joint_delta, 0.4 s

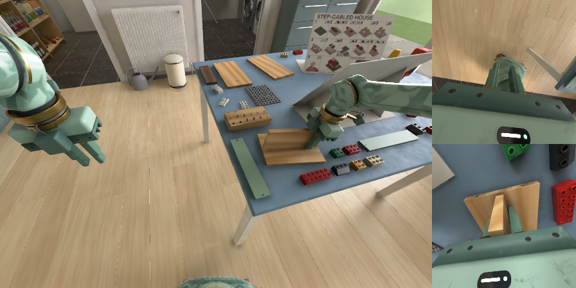R joints 110 49 -120 80 -97 75 -88, 571 -337 31, 1 9 -100, -100 -6 -1, 22. L joints 118 68 -95 130 137 -114 114, 397 280 182, 1 0 -100, 26 -97 0, 22. Torso joints 234. Base. Head 0 50. Camera 185 1 483, 64 0 -77, 0 -100 0

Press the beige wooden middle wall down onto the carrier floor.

R516494497530482507537500 L504503501502504498501500 T499 B500500500
